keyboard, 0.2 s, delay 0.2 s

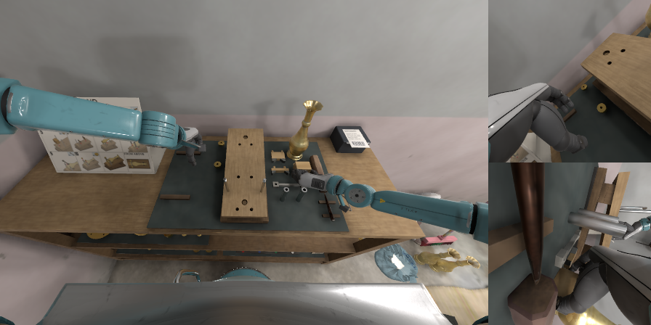R 235 541 377, 1 50 87, -100 0 2, 35, tips 15 11 124, 15 79 125, 6 44 69. L -167 426 369, 0 100 0, -1 0 -100, 60, tips 15 -9 124, 24 -84 125, 6 -84 125. Base. Head 0 52. Camera 579, 0 79 61, 100 0 0

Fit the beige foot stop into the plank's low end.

R> r17 x15 middle 0 0 -2 L> x1
